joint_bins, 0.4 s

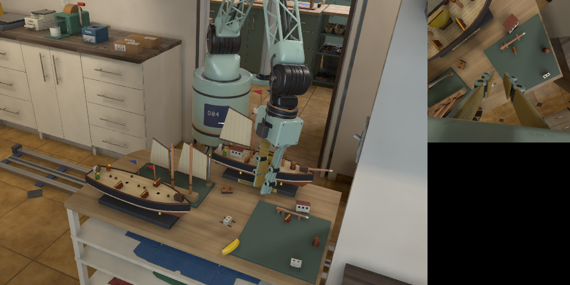R joints -20 44 97 -11 38 -96, 816 245 947, 6 -10 -99, 82 58 -1, 30. Torso joints 157. Base. Camera 1814 217 1635, -87 -12 -49, -16 99 4

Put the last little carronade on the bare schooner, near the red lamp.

111 138 126 123 112 78 44 128 128 128 128
